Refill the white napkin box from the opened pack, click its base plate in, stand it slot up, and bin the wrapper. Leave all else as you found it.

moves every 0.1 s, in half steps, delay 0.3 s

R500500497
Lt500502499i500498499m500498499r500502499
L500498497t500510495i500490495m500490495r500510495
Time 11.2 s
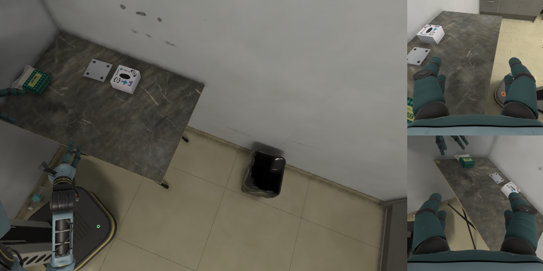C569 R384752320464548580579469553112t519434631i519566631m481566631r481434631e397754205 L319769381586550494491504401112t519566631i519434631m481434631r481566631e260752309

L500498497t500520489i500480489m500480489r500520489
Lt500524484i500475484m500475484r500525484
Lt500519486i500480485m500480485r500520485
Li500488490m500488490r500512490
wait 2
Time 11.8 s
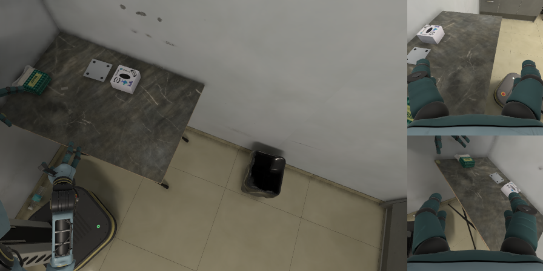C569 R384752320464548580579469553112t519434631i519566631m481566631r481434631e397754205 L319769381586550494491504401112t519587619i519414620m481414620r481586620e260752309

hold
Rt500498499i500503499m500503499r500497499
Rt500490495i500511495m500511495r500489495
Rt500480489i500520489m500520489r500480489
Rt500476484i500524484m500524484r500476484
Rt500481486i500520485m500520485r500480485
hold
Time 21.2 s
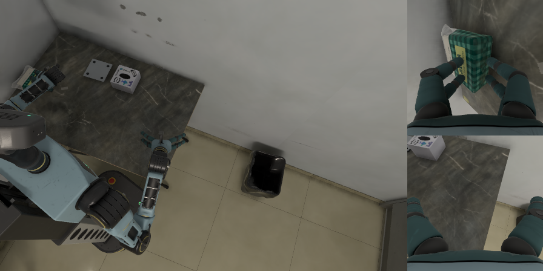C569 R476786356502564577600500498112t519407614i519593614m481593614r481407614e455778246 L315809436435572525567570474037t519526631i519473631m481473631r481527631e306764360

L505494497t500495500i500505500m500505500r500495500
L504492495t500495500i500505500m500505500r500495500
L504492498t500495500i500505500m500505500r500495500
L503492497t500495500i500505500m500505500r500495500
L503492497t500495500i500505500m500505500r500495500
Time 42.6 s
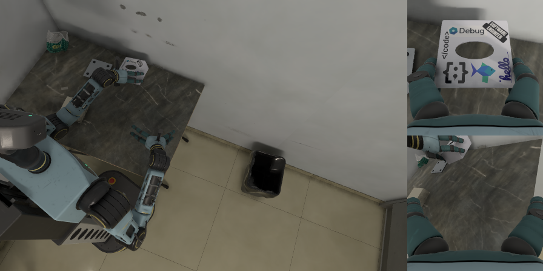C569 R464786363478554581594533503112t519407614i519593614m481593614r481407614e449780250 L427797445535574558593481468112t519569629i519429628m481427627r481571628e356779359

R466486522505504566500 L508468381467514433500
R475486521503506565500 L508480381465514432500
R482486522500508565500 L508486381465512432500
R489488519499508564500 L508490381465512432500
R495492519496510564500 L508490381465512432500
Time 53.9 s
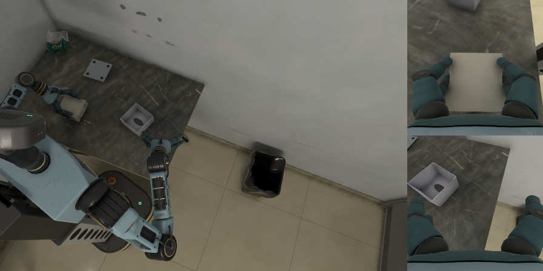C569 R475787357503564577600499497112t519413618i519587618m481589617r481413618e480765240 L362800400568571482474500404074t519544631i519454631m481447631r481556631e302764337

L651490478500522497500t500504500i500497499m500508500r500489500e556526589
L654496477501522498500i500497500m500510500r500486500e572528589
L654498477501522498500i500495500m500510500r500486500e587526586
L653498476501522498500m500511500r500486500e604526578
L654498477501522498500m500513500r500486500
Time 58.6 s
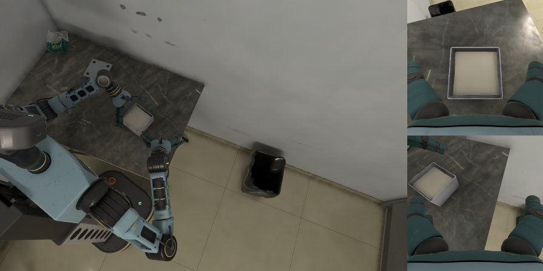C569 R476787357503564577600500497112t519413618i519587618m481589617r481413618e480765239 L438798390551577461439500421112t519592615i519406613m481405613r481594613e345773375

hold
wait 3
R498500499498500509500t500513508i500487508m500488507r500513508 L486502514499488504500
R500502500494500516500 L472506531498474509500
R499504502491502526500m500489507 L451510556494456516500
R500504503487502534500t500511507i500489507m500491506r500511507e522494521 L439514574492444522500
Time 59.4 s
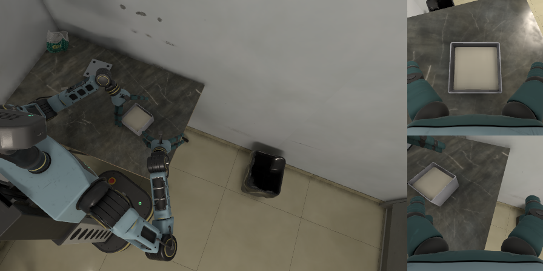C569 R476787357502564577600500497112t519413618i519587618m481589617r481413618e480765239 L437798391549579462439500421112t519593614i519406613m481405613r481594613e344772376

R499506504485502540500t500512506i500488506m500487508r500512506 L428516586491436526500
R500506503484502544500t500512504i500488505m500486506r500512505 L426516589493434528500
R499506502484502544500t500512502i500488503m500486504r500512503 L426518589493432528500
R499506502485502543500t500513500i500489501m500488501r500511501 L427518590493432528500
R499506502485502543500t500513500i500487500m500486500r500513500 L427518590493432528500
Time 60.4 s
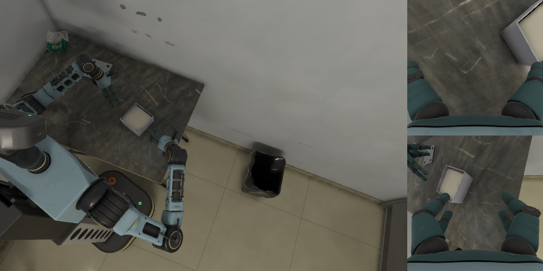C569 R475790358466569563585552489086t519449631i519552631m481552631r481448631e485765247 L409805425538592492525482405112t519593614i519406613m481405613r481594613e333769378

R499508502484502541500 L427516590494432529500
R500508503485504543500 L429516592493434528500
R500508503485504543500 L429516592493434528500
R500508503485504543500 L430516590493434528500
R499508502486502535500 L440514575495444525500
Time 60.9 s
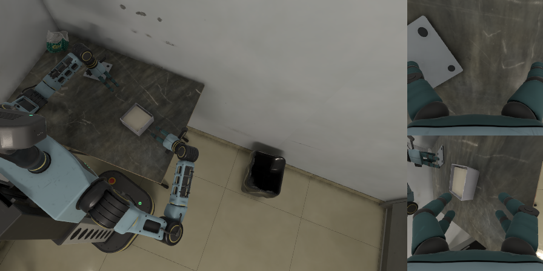C569 R475792358447563557566572481079t519452631i519548631m481548631r481452631e486767253 L394808444522598501568486428112t519593614i519406613m481405613r481594613e336765383

R499506502491500526500 L454510558496456520500
R498502499494500516500 L473504532500474513500
L488500514
hold
hold
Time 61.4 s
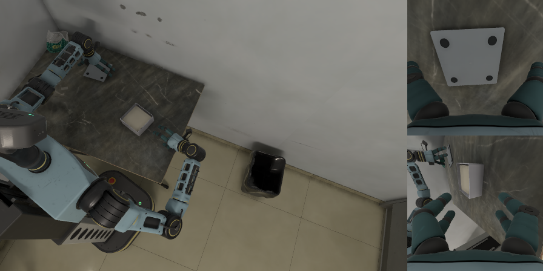C569 R474794359431551552542586471080t519452631i519548631m481548631r481452631e484769259 L380812463502600500595498468112t519593614i519406613m481405613r481594613e345757393

hold
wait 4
L498498496
hold
hold
hold
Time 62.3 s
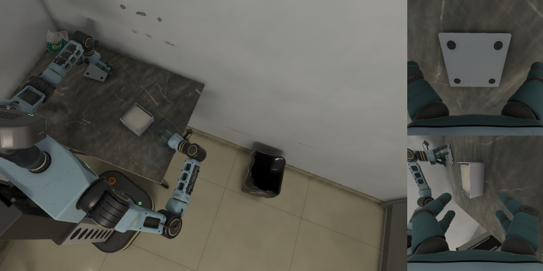C569 R474793359430550551540587470080t519452631i519548631m481548631r481452631e484769260 L379812464500600500596500471112t519593614i519406613m481405613r481594613e347755394

L501512498499500502500t500493505i500506505m500507505r500493505
L500524500t500487509i500513509m500514509r500487509
L500526500t500487509i500512508r500487509
L501520498t500488508i500511507m500512508r500487508
Lt500490506i500510506m500512508r500489507
L500502497t500488507i500509506m500511507r500491505
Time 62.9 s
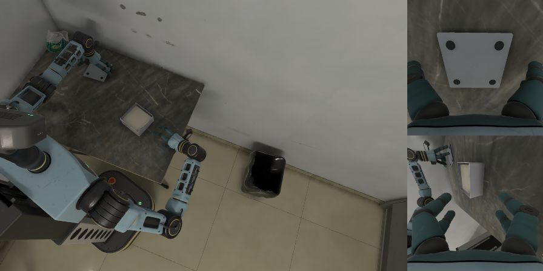C569 R474793359430550551540587470080t519452631i519548631m481548631r481452631e484769260 L379814464500600500596500471112t519588618i519410617m481411617r481589617e348755394

Lt500486506i500512507m500514507r500487507
Lt500487504i500514506m500513505r500487505
Lt500496502i500514504m500511503r500489504
Lt500498501i500501501m500499500r500501500
Lt500493503i500503502m500503502r500499501
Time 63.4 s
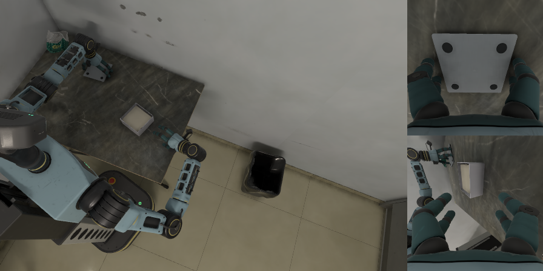C569 R474793359430550551540587470080t519452631i519548631m481548631r481452631e484769260 L379817464500600500596500471112t519569629i519426627m481428628r481573627e349755394

Lt500488503i500507503m500508503r500492503
L498494499i500511504m500511504r500490504
L501484496t500490502i500513504m500513504r500491503
L509454486500508500500
L519424474498518499500i500513504
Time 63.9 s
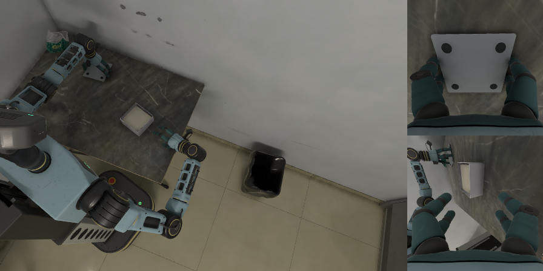C569 R474793359430550551540587470080t519452631i519548631m481548631r481452631e484769260 L379817464500600500596500471112t519564631i519431629m481432630r481566630e349755394

L534408453498532499500t500494501i500511504m500510504r500492503
L549406434498546499500i500508502m500507502r500493502
L562434419500558500500t500505498i500496498m500496498r500504498
L548466436500546500500t500502499i500500499m500500499r500500499
L526490462t500508498i500492497m500493497r500507497
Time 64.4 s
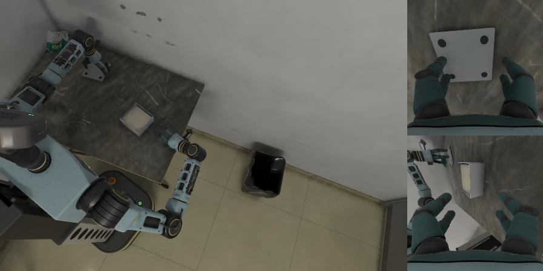C569 R474793359430550551540587470080t519452631i519548631m481548631r481452631e484769260 L382806461500600500593500462094t519554633i519444634m481444634r481557634e346756393

L509498486497508500500i500495498m500495498
Lr500504498
hold
Lt500503500i500496499m500496499r500504499
L493504505500496500500t500515494i500485494m500485494r500515494
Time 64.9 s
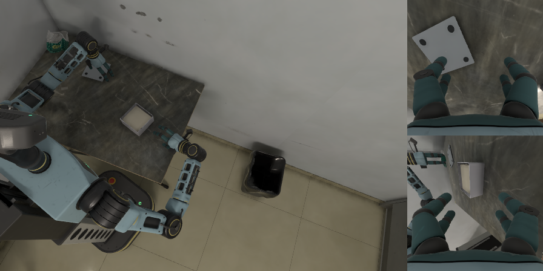C569 R474793359430550551540587470080t519452631i519548631m481548631r481452631e484769260 L390798450500600500579501439101t519559632i519442632m481442632r481559632e344759391

L484514513500488500500t500522489i500478489m500477489r500522489
L471528528500478500500r500519490
L461542541501470498500i500488493m500488493
L455550548501464498500
L451552550503460500500
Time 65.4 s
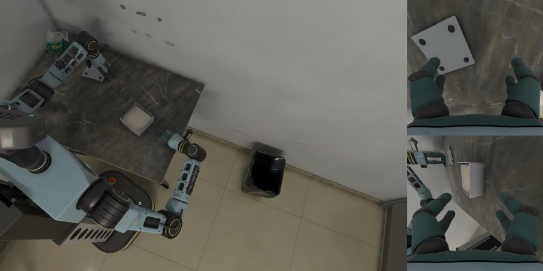C569 R474793359430550551540587470080t519452631i519548631m481548631r481452631e484769260 L390799451500600500580500441112t519573627i519429627m481429628r481571627e344759391

L456546544502464501500
L465536536502472501500
L478522523503482500500
hold
L496502502
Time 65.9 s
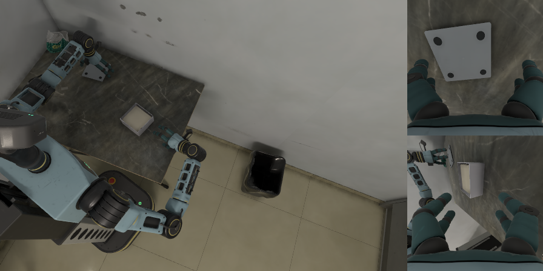C569 R474793359430550551540587470080t519452631i519548631m481548631r481452631e484769260 L381809461500600499593500463112t519583620i519417621m481417621r481583621e346757392

hold
hold
L500498497500500500500
hold
hold
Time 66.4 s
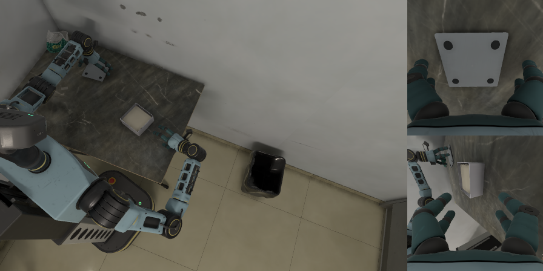C569 R474793359430550551540587470080t519452631i519548631m481548631r481452631e484769260 L378813464500600500596500471112t519583620i519417621m481417621r481583621e347756393

L497512500500498500500t500497502i500502501m500502501r500498501
L493524502500496500500t500488508i500511507m500511507r500488507
L493526502i500511507m500511507r500488508
L494518501t500487508i500512507m500511507r500488508
L496508499t500487505i500512506m500513506r500489506
Lt500489503i500512504m500512504r500488503
Lt500497501m500510503r500495502
Lt500497501i500499500m500502501r500497501
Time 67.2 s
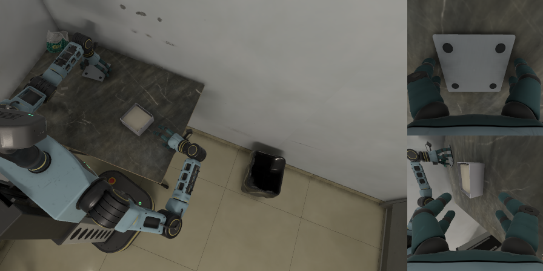C569 R474793359430550551540587470080t519452631i519548631m481548631r481452631e484769260 L377816464500600500596500472112t519573627i519426626m481425626r481574627e348756394

Lt500492502i500503502m500510503r500492503
Lt500487503i500508503m500515504r500484504
Li500513505m500519505r500484504
Li500514505
Lr500487504
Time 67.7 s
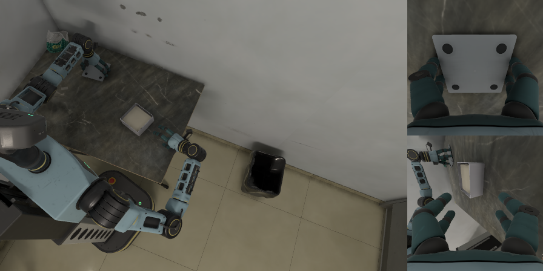C569 R474793359430550551540587470080t519452631i519548631m481548631r481452631e484769260 L377817464500600500596500472112t519565630i519431629m481432629r481566630e348756393

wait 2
L500496497
L501484496
L509454486500508500500
L519424474500518500500
L537408453500532500500t499494501i500508503m500512502r500489501
L552410434500546500500t499506499i500497498m500492498r500507497
L565436419500558500500t500507498m500489497
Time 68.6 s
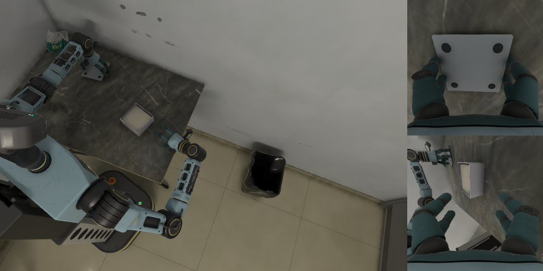C569 R474793359430550551540587470080t519452631i519548631m481548631r481452631e484769260 L377814464500600500596500471103t519557632i519438632m481442632r481558633e347756393

L551468436497546500500i500495497
L529490462497526500500
Lt500501500
hold
hold
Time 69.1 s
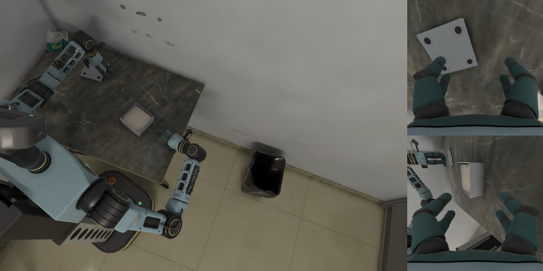C569 R474793359430550551540587470080t519452631i519548631m481548631r481452631e484769260 L388799451500600501582501443103t519560631i519440632m481442632r481558632e343759390

L491508508500494500500t500508498i500492498m500491498r500509498
L480518517500486500500t500514495i500486495m500485495r500515495
L469532531500476500500t500513495r500514495
L458542541501470498500i500491496
L453548547501466498500
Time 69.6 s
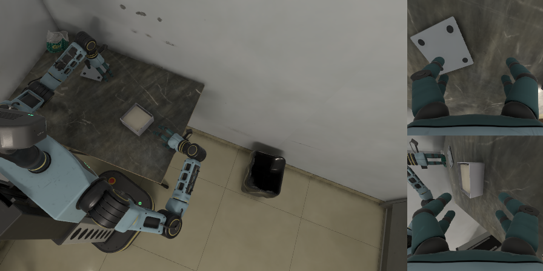C569 R474793359430550551540587470080t519452631i519548631m481548631r481452631e484769260 L389799450500600500580500440108t519562631i519438631m481438631r481561631e344760390

L452550548500466500500m500499499
L458542541502470501500
L469532531502476501500r500500499
L480518517
hold
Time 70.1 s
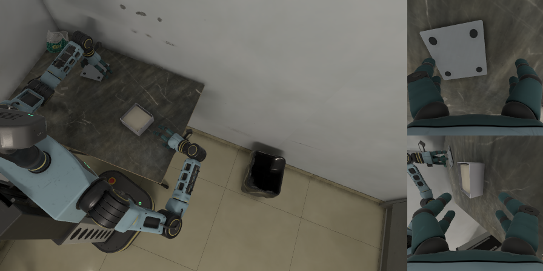C569 R474793359430550551540587470080t519452631i519548631m481548631r481452631e484769260 L380808459500600499591499459112t519575626i519425626m481425626r481575627e345758392

L497502500503498500500
hold
hold
hold
hold
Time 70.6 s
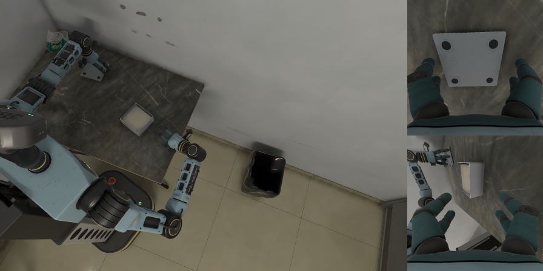C569 R474793359430550551540587470080t519452631i519548631m481548631r481452631e484769260 L376812463500600500595500469112t519575626i519425626m481425626r481575626e346756393

L494510501500496500500
L490522502500492500500
L489528504
L492522504
L494512501
hold
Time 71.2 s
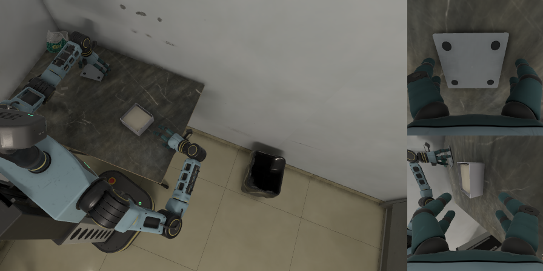C569 R474793359430550551540587470080t519452631i519548631m481548631r481452631e484769260 L376814464500600500596500471112t519575626i519425626m481425626r481575626e346756393

hold
L498498499
hold
hold
Lt500493504i500507504m500506504r500496503
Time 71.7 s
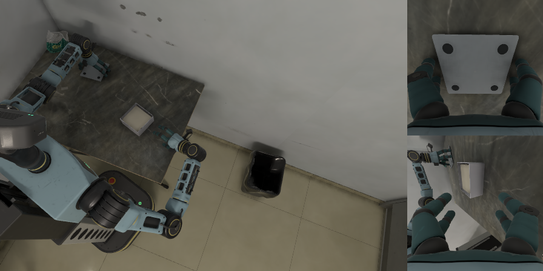C569 R474793359430550551540587470080t519452631i519548631m481548631r481452631e484769260 L374817465500600500596500473112t519575626i519425626m481425626r481575626e347756393

Lt500487505i500513505m500512505r500490505
Lt500487504m500513504r500489505
Lt500495502i500509502m500505502r500489503
Lt500496502i500506503m500499500r500501500
Lt500492503i500512504m500505502r500497501
L500502497t500489504i500515505m500510504r500494503
Lt500490503
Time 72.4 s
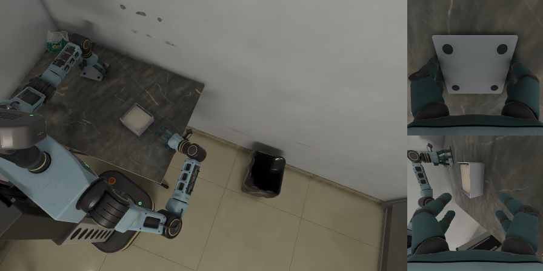C569 R474793359430550551540587470080t519452631i519548631m481548631r481452631e484769260 L374817465500600500596500473112t519566630i519433629m481433629r481567630e347756393

hold
hold
L500502497
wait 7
L498496499
L498492499
L500486497
L500480497
L500476497
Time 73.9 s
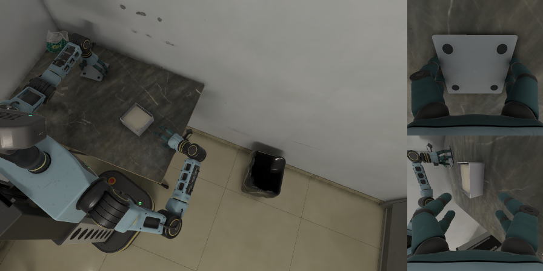C569 R474793359430550551540587470080t519452631i519548631m481548631r481452631e484769260 L374817465500600500596500473112t519566630i519433630m481433630r481567630e347756393

L500476497
hold
L498490499
L498496499
hold
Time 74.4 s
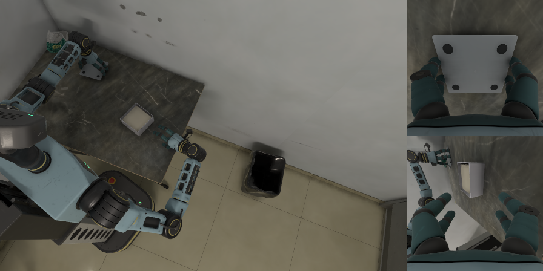C569 R474793359430550551540587470080t519452631i519548631m481548631r481452631e484769260 L374813465500600500596500473112t519566630i519434630m481433630r481567630e346756393

hold
L500484497
L502468494
L515442482500502500500
L532428462499504502500
L552432437499508502500
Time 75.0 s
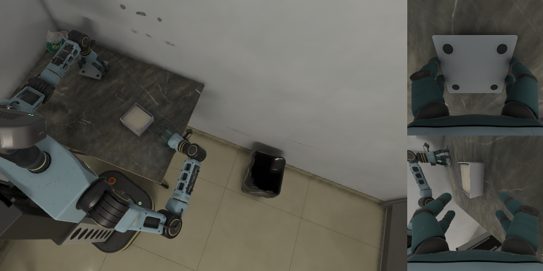C569 R474793359430550551540587470080t519452631i519548631m481548631r481452631e484769260 L374812465500600500596500473112t519566630i519434630m481433630r481567630e346756393

L568450418499510502500
L577472408500512500500
L582488402498514499500
L583498400498514499500
L584500398497514500500e524528471
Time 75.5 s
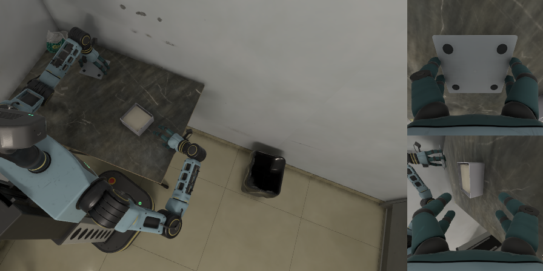C569 R474793359430550551540587470080t519452631i519548631m481548631r481452631e484769260 L382800456499600501595501469112t519566630i519434630m481433630r481567630e344759391

L584500398497514500500
L584500398497514500500
L584500398498514499500i500515504m500508502r500495501
L584500398498514499500e536516478
L584500398498514499500e534508487
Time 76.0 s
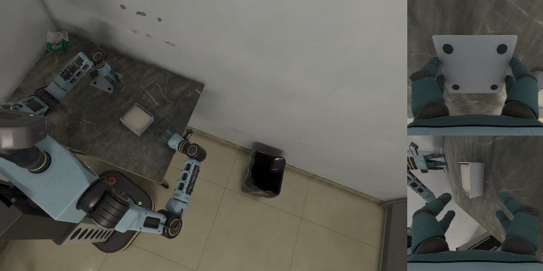C569 R474793359430550551540587470080t519452631i519548631m481548631r481452631e484769260 L400798435499600501591501460112t519566630i519434630m481433630r481567630e348766383

L585500401498516499500e535502493
L585500401498514499500e540498492
L583500400498514499500e549498488
L583500400498514499500e555500484
L581502403498514499500
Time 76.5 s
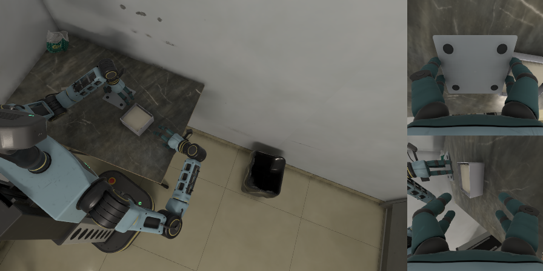C569 R474793359430550551540587470080t519452631i519548631m481548631r481452631e484769260 L419798414499600501587501450112t519566630i519434630m481434630r481567630e356770379

L568506418498512499500
L551508438498508499500
L529506462498506499500
hold
hold
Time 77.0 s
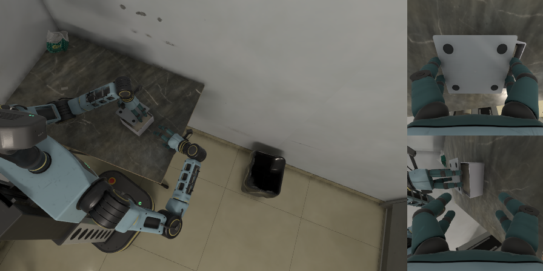C569 R474793359430550551540587470080t519452631i519548631m481548631r481452631e484769260 L437799393499600500581501441112t519566630i519434630m481434630r481567629e367770375

hold
L497500500
hold
L496500502
L496502502
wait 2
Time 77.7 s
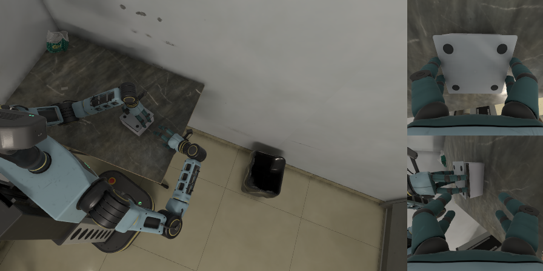C569 R474793359430550551540587470080t519452631i519548631m481548631r481452631e484769260 L441800388499600500580500439112t519566630i519434630m481434630r481567629e370770373

hold
L496502505507500501500
L494508508512502502500
L494512508
L495512503
